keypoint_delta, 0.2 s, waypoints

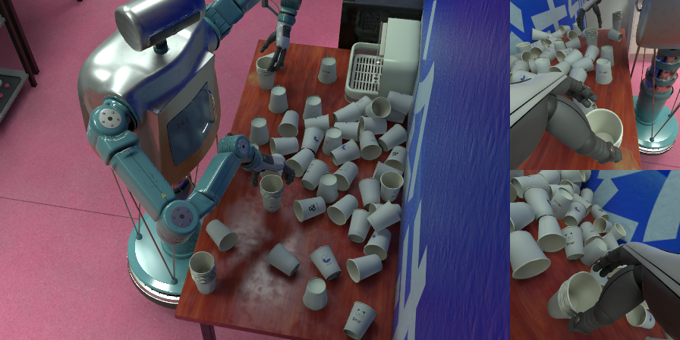R 8 1487 1141, 0 100 0, 98 0 17, 83, tips 15 -2 124, 21 95 126, 4 96 125. L 1 1485 1684, -55 82 -13, -29 -5 95, 82, tips 15 2 124, 21 -95 126, 4 -95 126. Base. Camera 1614, -2 78 62, 100 3 0

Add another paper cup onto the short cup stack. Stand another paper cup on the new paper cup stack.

R501478498495500502504499503t500499500i500500500m500500500 L505474515501502503503501494t500500500i500499500m500499500 B500500499
